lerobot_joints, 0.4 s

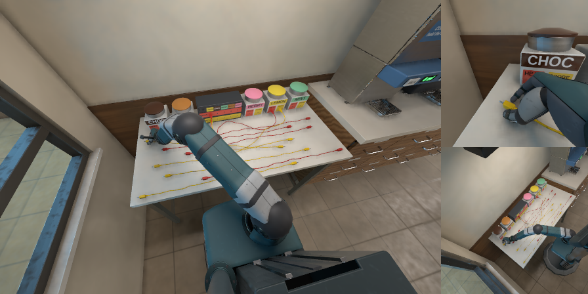R joints -36 60 80 -13 56, 642 472 14, 5 66 -75, 100 -9 -2, 11, tips 15 29 125, 15 65 126, 6 44 74. Torso joints 612. Base. Head -12 55. Camera 10 158 733, 56 -12 -82, -21 -98 0
{"j1.pos": -36.2, "j2.pos": 60.0, "j3.pos": 80.3, "j4.pos": -12.6, "j5.pos": 56.2, "grip.pos": 11, "thumb_x.pos": 15.3, "thumb_y.pos": 28.6, "thumb_z.pos": 124.6, "index_x.pos": 15.4, "index_y.pos": 65.3, "index_z.pos": 125.6, "middle_x.pos": 6.2, "middle_y.pos": 43.6, "middle_z.pos": 73.9, "t1.pos": 611.8, "forward.pos": 0.0, "left.pos": 0.0, "turn_left.pos": 0.0, "pan.pos": -12.1, "tilt.pos": 54.9}

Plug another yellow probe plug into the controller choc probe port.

{"j1.pos": -36.3, "j2.pos": 60.2, "j3.pos": 80.2, "j4.pos": -12.6, "j5.pos": 56.2, "grip.pos": 0, "thumb_x.pos": 15.4, "thumb_y.pos": 36.8, "thumb_z.pos": 124.8, "index_x.pos": 16.4, "index_y.pos": 56.9, "index_z.pos": 125.9, "middle_x.pos": 6.2, "middle_y.pos": 43.7, "middle_z.pos": 74.1, "t1.pos": 611.5, "forward.pos": 0.1, "left.pos": 0.0, "turn_left.pos": 0.0, "pan.pos": -11.9, "tilt.pos": 54.9}
